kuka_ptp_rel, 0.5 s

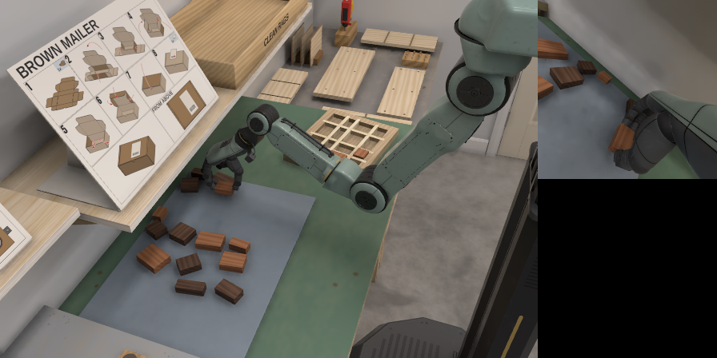R joints 10 22 93 10 -79 -16, 707 -56 52, 0 0 -100, 99 12 0, 46, tips 19 23 148, 31 88 150, 8 88 150, -14 50 69. Torso joints 621. Base. Camera 122 996 1050, 30 -71 -64, -93 -36 -3

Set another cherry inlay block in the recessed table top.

PTP_REL {A1 4.19, A2 -4.46, A3 10.23, A4 -5.36, A5 -4.85, A6 8.70}
GRIP(31.3)
SET_ring({ring_x 0.0, ring_y 0.8, ring_z -1.5})
